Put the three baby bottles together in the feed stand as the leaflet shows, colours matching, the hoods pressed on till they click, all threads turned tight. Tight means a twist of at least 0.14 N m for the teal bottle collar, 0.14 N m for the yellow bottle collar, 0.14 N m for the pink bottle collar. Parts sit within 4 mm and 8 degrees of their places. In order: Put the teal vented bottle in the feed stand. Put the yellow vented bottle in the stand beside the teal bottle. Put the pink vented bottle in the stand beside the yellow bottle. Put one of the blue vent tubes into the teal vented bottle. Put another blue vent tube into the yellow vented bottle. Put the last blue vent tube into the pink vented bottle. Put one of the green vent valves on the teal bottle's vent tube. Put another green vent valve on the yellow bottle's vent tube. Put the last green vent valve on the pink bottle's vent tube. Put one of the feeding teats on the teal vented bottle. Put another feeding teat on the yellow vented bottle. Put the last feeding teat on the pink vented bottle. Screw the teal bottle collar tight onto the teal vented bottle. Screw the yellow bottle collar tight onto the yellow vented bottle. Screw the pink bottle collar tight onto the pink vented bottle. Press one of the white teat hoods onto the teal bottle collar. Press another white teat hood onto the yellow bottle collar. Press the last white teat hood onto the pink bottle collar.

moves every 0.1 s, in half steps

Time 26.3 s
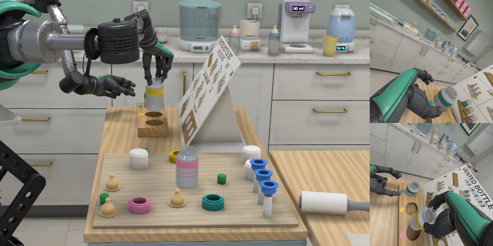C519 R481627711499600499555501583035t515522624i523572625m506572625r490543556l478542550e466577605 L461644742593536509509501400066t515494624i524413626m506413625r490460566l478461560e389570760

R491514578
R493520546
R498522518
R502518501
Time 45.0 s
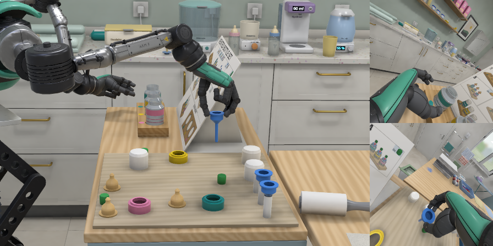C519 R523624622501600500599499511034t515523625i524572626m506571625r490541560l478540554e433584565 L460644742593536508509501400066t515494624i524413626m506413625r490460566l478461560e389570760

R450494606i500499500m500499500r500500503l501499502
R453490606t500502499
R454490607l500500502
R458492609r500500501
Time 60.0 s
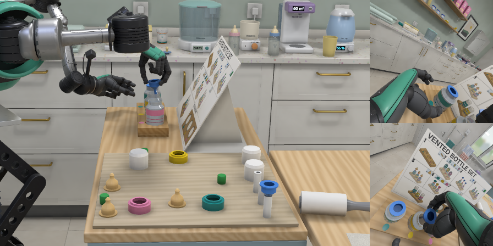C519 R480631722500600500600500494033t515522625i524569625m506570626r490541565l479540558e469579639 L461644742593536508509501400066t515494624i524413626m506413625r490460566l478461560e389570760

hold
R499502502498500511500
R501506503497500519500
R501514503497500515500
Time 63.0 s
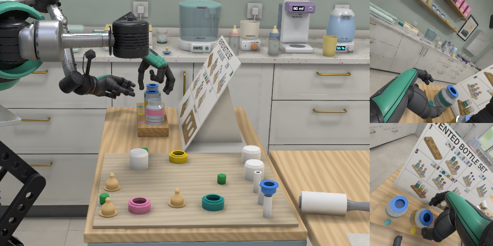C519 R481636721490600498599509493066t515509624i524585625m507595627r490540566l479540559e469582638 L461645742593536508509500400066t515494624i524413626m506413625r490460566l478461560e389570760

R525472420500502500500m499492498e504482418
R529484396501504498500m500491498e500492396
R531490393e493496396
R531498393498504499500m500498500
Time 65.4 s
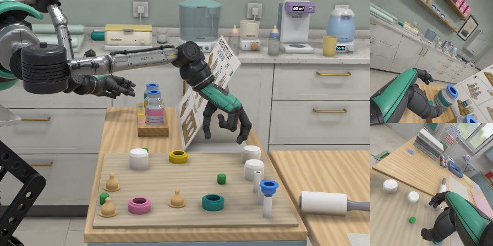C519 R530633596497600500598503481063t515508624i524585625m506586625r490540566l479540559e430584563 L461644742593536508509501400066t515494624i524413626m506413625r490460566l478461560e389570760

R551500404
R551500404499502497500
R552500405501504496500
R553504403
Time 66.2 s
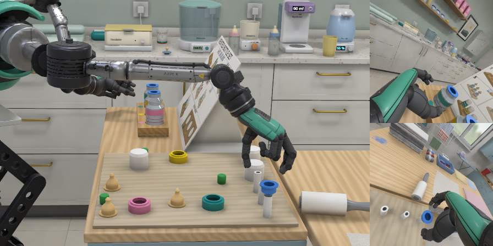C519 R550636558499600501597501477063t515508624i524585625m506586625r490540566l479540559e442583571 L461644742593536509509501400066t515494624i524413626m506413625r490460566l478461560e389570760

R509520487
R502514497
R500510500
hold
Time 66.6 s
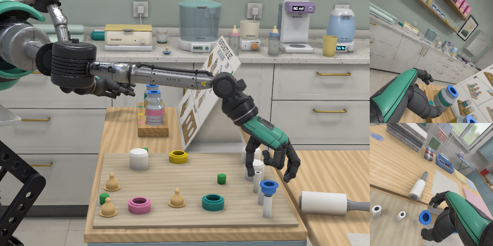C519 R551639556500600500597500477063t515508624i524585625m506586625r490540566l479540559e443584572 L461644742593536508509501400066t515494624i524413626m506413625r490460566l478461560e389570760

hold
R499500502
hold
hold
R500500500
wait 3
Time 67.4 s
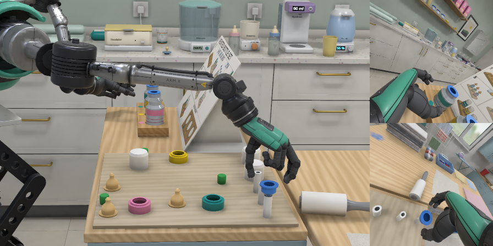C519 R551640556500600500597500477063t515508624i524585625m506586625r490540566l479540559e443584572 L461644742593536508509501400066t515494624i524413626m506413625r490460566l478461560e389570760

R499514497t500507500i500494500m500495500
R502526494t500512500i500488500m500489500
R503524495t500512500i500488500m500488500
R503514499t500501500i500499500m500499500
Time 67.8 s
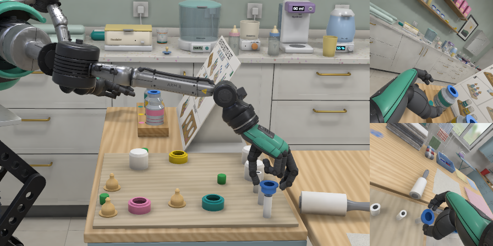C519 R551644556500600500597500477040t515519624i524574625m506575625r490540566l479540559e445584573 L461644742593536508509501400066t515494624i524413626m506413625r490460566l478461560e389570760

R500506500t501505500i500498500m500499500r500500499
R498502499t500502500i500497500m500496500r500500501
Rm500495500r500500501
Rt500499500i500501500m500501500
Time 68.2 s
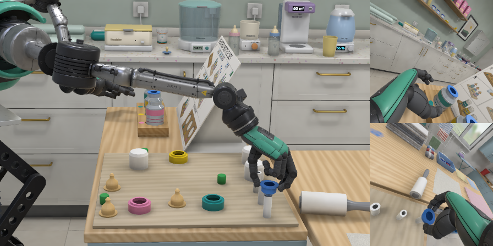C519 R551645556500600500597500477037t515520624i524572625m506572625r490540566l479540559e445584573 L460644742593536508509501400066t515494624i524413626m506413625r490460566l478461560e389570760

R500496500t500504500i500499500m500501500r500501499
R498476499t500505499m500500499r500500497l500500497
R499452502t500506499i500497499m500497499
R494428508500498500500t501505499i499496499m500497499r500500497
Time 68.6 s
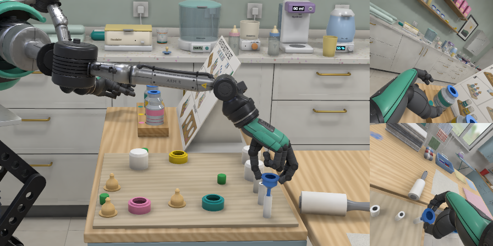C519 R551638556500600500597500477036t515523624i524573625m506573625r490540564l479540557e444584572 L461644742593536509509501400066t515494624i524413626m506413625r490460566l478461560e389570760

R489418524500494500500m500497500r500500497l500500498
R474434553500486500500t501506500i499496500r500500497l500501498
R462460581500478500500t501507499i500495500r500500497l501501498
R452478596501474503500t501508498m500497499r500500497l501501498
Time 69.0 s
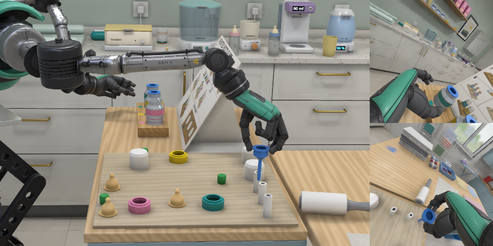C519 R545627568501600500599499488035t515523624i524572626m506572625r491540560l479541554e438583568 L461644742593536509509501400066t515494624i524413626m506413625r490460566l478461560e389570760

R452484600501472503500t501509498i500494499l500501498
R452488603502472501500r499501498l500500498
R452492603502472501500t500510499i499493499m500495499l500500498
R450492602502470501500t500510498r500501498l500501498
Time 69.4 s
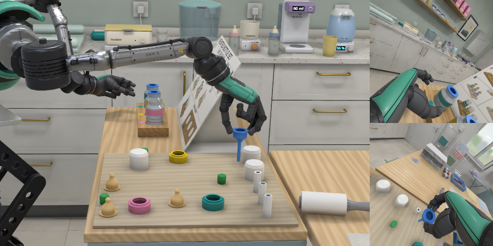C519 R536624589501600500600499507034t515523624i524572626m506572625r490541558l479541552e430582563 L461644742593536509509501400066t515494624i524413626m506413625r490460566l478461560e389570760

R450492602502470501500
R450492602502472501500t501508499i499495499m500497500r500501499
R452492603502472501500t501506499i499496499m500498500r499502500
R452492603501472503500t501504499i500497499m500499499r499501501l500499501
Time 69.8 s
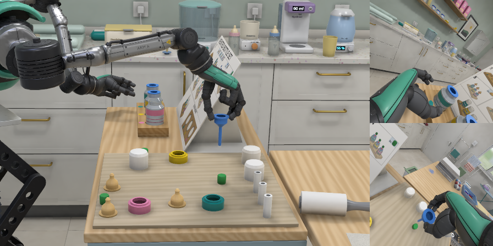C519 R526622610501600500596499527034t515523624i524572625m506572625r490542556l478542551e428582562 L461644742593536509509501400066t515494624i524413626m506413625r490460566l478461560e389570760

R452492603501472503500t501503499i500498499m500499499r500500502l500499503
R452492603502472501500t501502500i500498500m500500499r500499503l501498503
R450492602502472501500t501506500i499497500m500499500r500499503l501499503
R452490600502472501500t501510498i499494499m500496499r500500501l501500501
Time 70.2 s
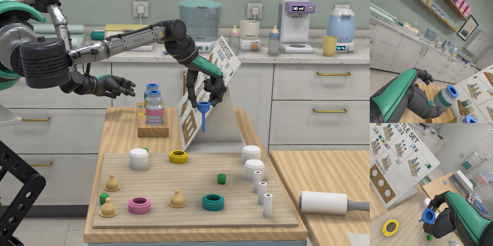C519 R515620631500600500589500546035t515522625i524572626m506572625r490541560l479540554e430581563 L461644742593536509509501400066t515494624i524413626m506413625r490460566l478461560e389570760

R452490600500472500500t501512498r500501498l500501499
R453490601500472500500t500509498l500501498
R453490601502472501500t500507499i500495499m500497500
R452490600502472501500t500505499i500496499m500498500
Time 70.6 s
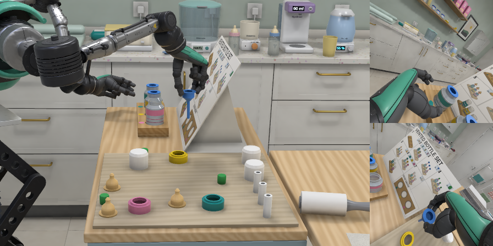C519 R506618652500600500578500563034t515523624i524572625m506572625r490542558l478541552e437581567 L461644742593536509509501400066t515494624i524413626m506413625r490460566l478461560e389570760

R452490600500472500500l500500501e546508531
R452490600500472500500t501504500i499497500m500499500r500500501l500499501e549504538
R454490600500472500500t501503500r500499502l501499502e550498544
R454488600502472501500r500499503l501499502
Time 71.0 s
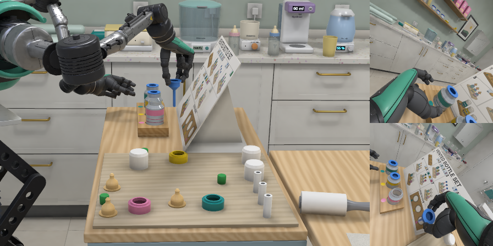C519 R496616673500600500564500577035t515522625i524572626m506572625r490541559l479540554e447582575 L461644742593536509509501400066t515494624i524413626m506413625r490460566l478461560e389569760

R452494600502472501500i500498499r500499503l501499502
R452496600500472500500t500503499l500500502
R453498598500472500500r500500502l500500502
R458516590500476500500i500498500m500500499e540482559
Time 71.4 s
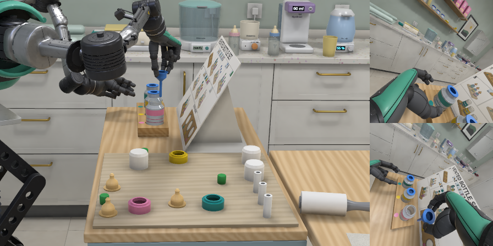C519 R486616693500600500547501588036t515521624i524572625m506572625r490541562l479540556e458582588 L461644742593536509509501400066t515494624i524413626m506413625r490460566l478461560e389569759

R463536576502480501500t500505499i500497500m500499499e528466548
R478552543503488499500t501509498i499495499m500497499r500500499l500500499e514482526
R493562514t501512498i499493499m500495499r500500497l500500498
R501554498t501512498
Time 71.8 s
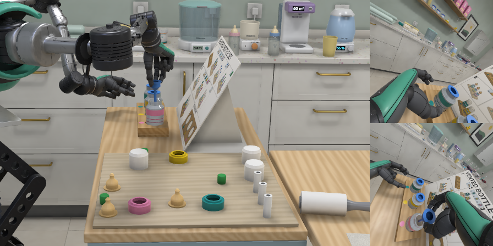C519 R482627701500600500540500592034t515523624i524571625m506572625r490541561l478540555e462579595 L460645742593536508509500400066t515494624i524413626m506413625r490460566l478461560e389570760

R501532498r500500497l501501498
R498518499t501510498i499494499r500501497l501501498
R498512499t501507499i499495499m500497499l501501498
Rt500505499i500496499l500501498
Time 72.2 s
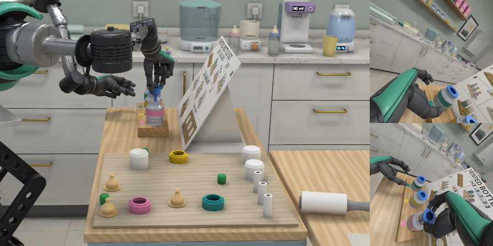C519 R482631701500600500540500592034t515523624i524572626m506572625r490542558l479541553e461581594 L461644742593536509509501400066t515494624i524413626m506413625r490460566l478461560e389570760

R500502500t500504500i500497500m500499500l500500499
Rt500503499r500500502l500499501
Rt500503500i499498500r500499503l500499503
Rm500499500r500499503
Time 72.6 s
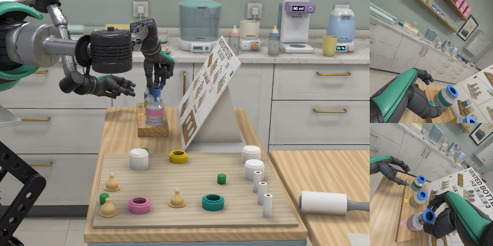C519 R482631701500600500540500591035t515522625i524572626m506572625r490541560l478540554e461581594 L461644742593536509509501400066t515494624i524413626m506413625r490460566l478461560e389570760

Rt501503500r500499503l500499503
R500500500t501502499i500498499
R499506497503500502500r500500502l501500502
R501512496507500507500r500500502
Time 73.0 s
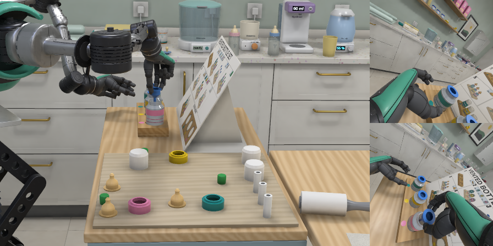C519 R482632701499600502540499591036t515521624i524572625m506572625r490541563l479540557e461581594 L461644742593536508509501400066t515494624i524413626m506413625r490460566l478461560e389570760

R501520496t500505500
R501522498t500510499i500496500m500498500r499500500
R500524500t501514498i499494499m500496499r500500497l500500498
R499522502t501511498
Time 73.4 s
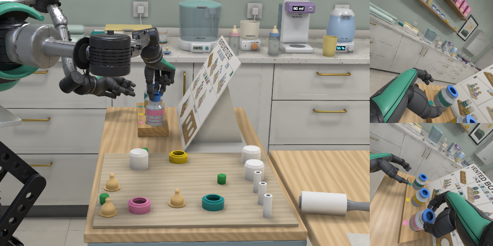C519 R482637701497600503540498591034t515524624i524572626m507572625r490541562l479540556e461583593 L461644742593536508509501400066t515494624i524413626m506413625r490460566l478461560e389570760

R498516499t501507499i499495499r500500497l500500498
R500510500t500505499i500496499m500497499r500500497l500501498
Rt500504499i500497499m500498499r500501498
R500502500t500503499r500501500
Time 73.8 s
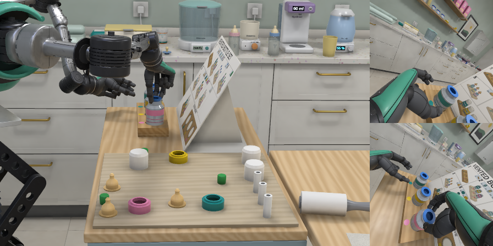C519 R482639701497600504540498591034t515522624i524571625m506572625r490541559l478541554e461583593 L461644742593536508509501400066t515494624i524413626m506413625r490460566l478461560e389570760

Rt500501500i499499500m500501500r500500502l501499501
Rt500503500i499498500m499500500r500500503l501499503
Rt500505499m500499500r500500502l500500502
Rt500502500i500499500m500499500r500500499l500501499
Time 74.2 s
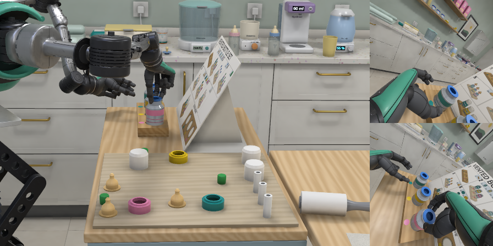C519 R482639701497600504540498591035t515522624i524572625m506572625r490541562l479540556e461583593 L461644742593536508509501400066t515494624i524413626m506413625r490460566l478461560e389570760

R500500500t500499500i501500500m501500500r500500498l500500498
Rt500498500i501501500m500501500l500500498
Rt500498500i500502500m500502500
Rt500497500i500503500m500503500
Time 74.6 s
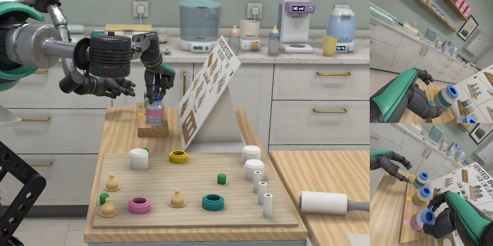C519 R482639701497600504540498591039t515520625i524573626m506574625r490541560l478540554e461583593 L461644742593536508509501400066t515494624i524413626m506413625r490460566l478461560e389570760

Rt500494500i500506500m500506500r500500501l500500501
R498496499t500498500i500501500m500501500r500500502l501499502
R502480494t500499500i499501500m500501500l501498503
R506460485r500500502l501498503
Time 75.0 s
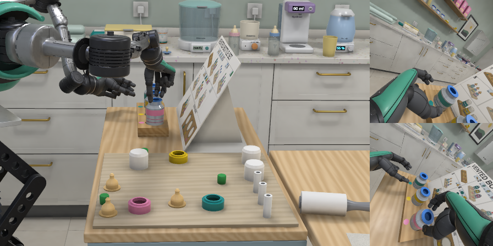C519 R483637700497600504540498591045t515516625i524576626m506576625r491541562l479539556e461583593 L461644742593536508509501400066t515494624i524413626m506413625r490460566l478461560e389570760

R520458456500498500500m500501500r500500502
R534468424500496500500i500501500l500500502
R545484402498494499500r499500502
R546498396498494499500r499500502
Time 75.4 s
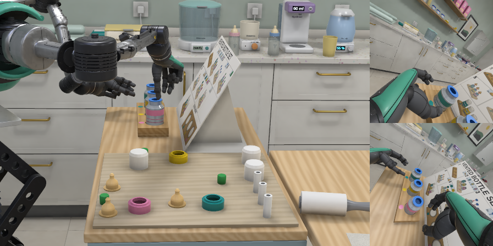C519 R490631684497600503538498593046t515516625i524577626m507577625r490541564l479538559e454583583 L461644742593536508509501400066t515494624i524413626m506413625r490460566l478461560e389570760

R548508397498494499500l500501501
R547512399r500500502
R546514400497494501500
R547514399498494499500
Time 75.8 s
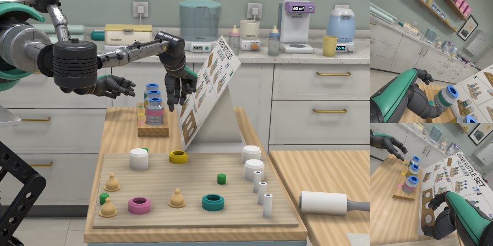C519 R499633663498600503534498594046t515516625i524577626m507577625r490541566l479539559e444584573 L460644742593536508509501400066t515494624i524413626m506413625r490460566l478461560e389570760

R548514397498494499500
R546514396498496499500
R547514399498494499500
R547514399498494499500
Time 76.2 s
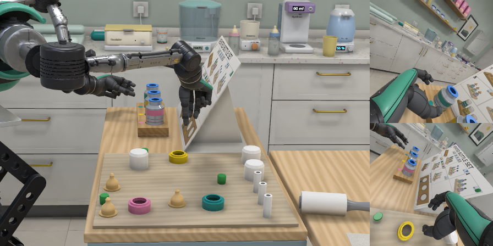C519 R509637641498600502530498595046t515516625i524577626m507577625r490541566l479539559e438584568 L460644742593536508509501400066t515494624i524413626m506413625r490460566l478461560e389570760

R546514400498494499500
R547514399498496499500
R547518399498496499500
R547520399498496499500
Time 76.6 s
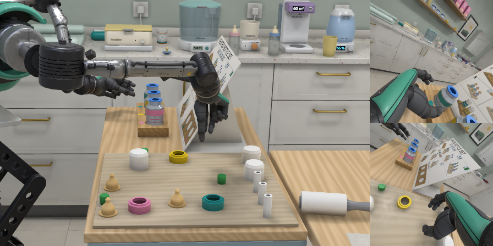C519 R519640620499600502527499596046t515516625i524577626m507577625r490541566l479539559e438584568 L460644742593536508509501400066t515494624i524413626m506413625r490460566l478461560e389570760

R545528402497494498500
R543534408
R534544424498496499500
R524548446
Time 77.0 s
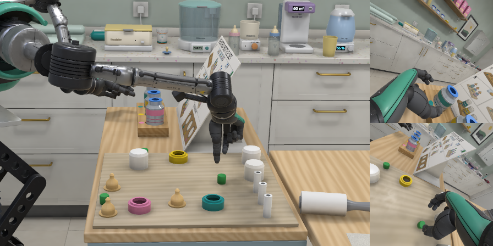C519 R527648603500600501524499597046t515516625i524577626m507577625r490541566l479539559e443584571 L461644742593536508509501400066t515494624i524413626m506413625r490460566l478461560e389570760

R514542473
R507530490
R501518498
R497508501
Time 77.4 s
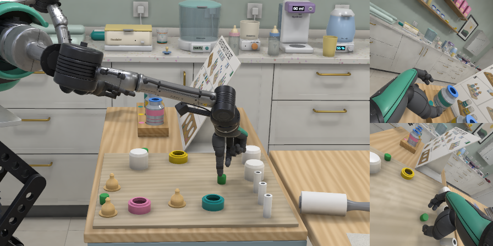C519 R528654600500600501524499597046t515516625i524577626m507577625r490541566l479539559e446586574 L461644742593536508509501400066t515494624i524413626m506413625r490460566l478461560e389570760

R499502502
R500502500
hold
hold
hold
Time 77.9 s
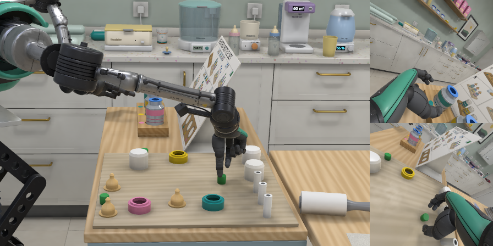C519 R528654600500600501524499597046t515516625i524577626m507577625r490541566l479539559e446586574 L461644742593536508509501400066t515494624i524413626m506413625r490460566l478461560e389570760

R501514503t500506500i500494500m500494500
R502528504t500512500i500489500m500489500
R501528503t500513500i500487500m500488500
R500516500t500512500i500487500m500488500
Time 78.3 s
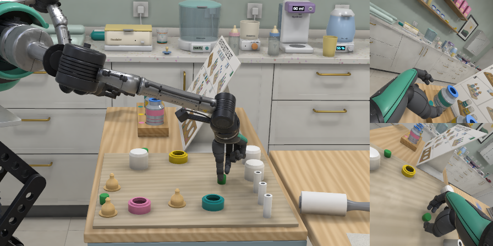C519 R529658601500600501524500597026t515526625i524567626m507567625r490541566l479539559e447587575 L461644742593536508509501400066t515494624i524413626m506413625r490460566l478461560e389570760

R500506500t500502499i500498499m500498499
Rt501507498i499496499m500497499r500500498l500500499
Rt501511496i499495498m500496498r500500497l500500497
Rt501511497l501500497
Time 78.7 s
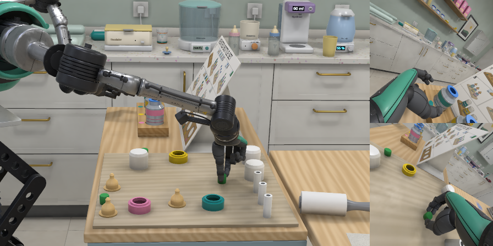C519 R529659601500600500524500597016t515532624i523563625m507563625r490541565l478539558e447587575 L460644742593536508509501400066t515494624i524413626m506413625r490460566l478461560e389570760

R499496502i499494498r500500497
R498478503500498500500m499495498r500500497l501501498
R493458510l500500498
R479444534498494499500r500500497l500500498
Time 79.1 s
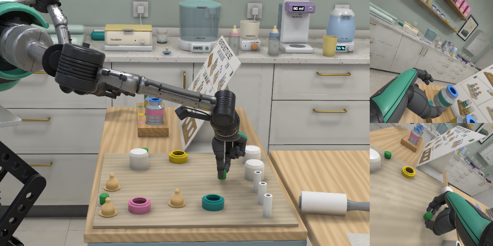C519 R528655602500600501523499597015t515532624i523562625m506562624r490541561l479540555e446586574 L461644742593536509509501400066t515494624i524413626m506413625r490460566l478461560e389570760

R463442562500490500500m500496499l500500498
R452450581500488500500
R449462589499486502500r500501497l500501498
R447472592499486502500
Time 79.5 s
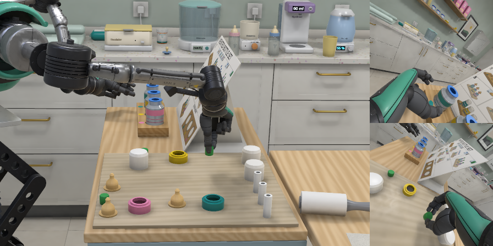C519 R519645617500600500515500599015t515532624i523562625m506562625r490541559l479540553e440584569 L460644742593536509509501400066t515494624i524413626m506413625r490460566l478461560e389570760

R448478595502486501500
R451480597502486501500r500501499l500501499
R454478600502484501500
R458478602500484500500
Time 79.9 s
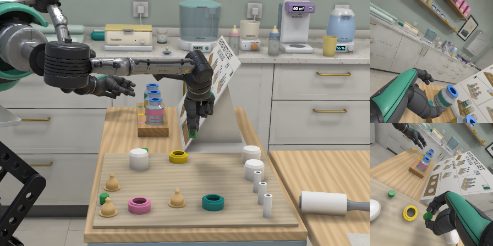C519 R509641637500600500505500600015t515532624i523562625m506562625r490542557l478541551e441583570 L461644742593536509509501400066t515494624i524413626m506413625r490460566l478461560e389570760

R459478603500486500500r500501499
R462478602502486501500
R465478602502486501500
R467478603500486500500
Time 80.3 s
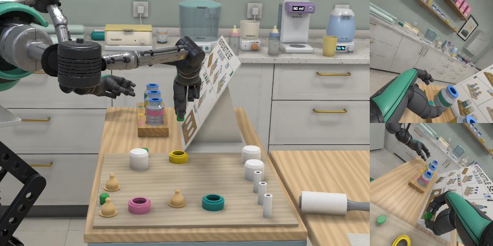C519 R501636658500600500494500600015t515532624i523562625m506562625r490543556l478542551e447584575 L461644742593536509509501400066t515494624i524413626m506413625r490460566l478461560e389570760

R468478604500486500500e547502549
R470478605503486499500e545496552
R471478606503486499500
R471478604500486500500t500509498
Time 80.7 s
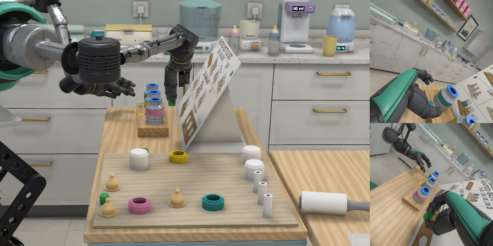C519 R495632680500600500484500599015t515532624i523562625m506562625r490543556l478542551e457584587 L461644742593536509509501400066t515494624i524413626m506413625r490460566l478461560e389570760

R471478604500486500500
R473478605501484498500
R471478606501486498500e537490585
R471478606500486500500e529488585
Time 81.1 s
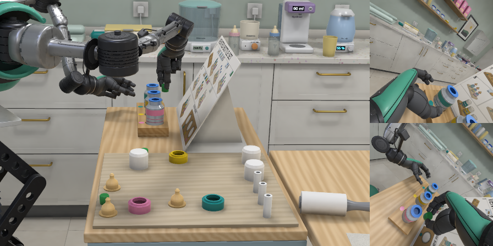C519 R489627702500600500474500596016t514532624i523562625m506562625r490543556l478542551e465583603 L461644742593536509509501400066t515494624i524413626m506413625r490460566l478461560e389570760

R471478604502486501500e525490592
R470480605503486499500e518492592
R470484605501486498500
R471492606501486498500
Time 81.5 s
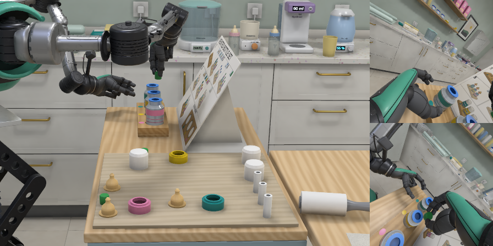C519 R483624724500600500464500593015t514532624i523562625m506562625r490543556l478542551e470581624 L461644742593536509509501400066t515494624i524413626m506413625r490460566l478461560e389570760

R474502603500486500500
R478518582500488500500
R483532556501492498500
R494534527e496510524
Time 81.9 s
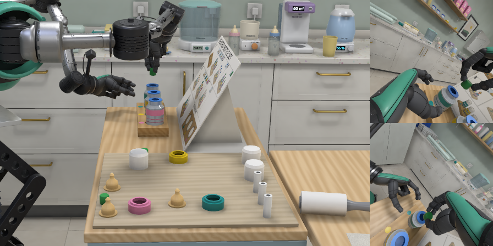C519 R478627742500600499456501590015t514532624i523562625m506562625r490543556l478542551e469583642 L461645742593536509509500400066t515494624i524413626m506413625r490460566l478461560e389570760

R498526506e499506504
R500516500e501504498
R498510499
R500504500
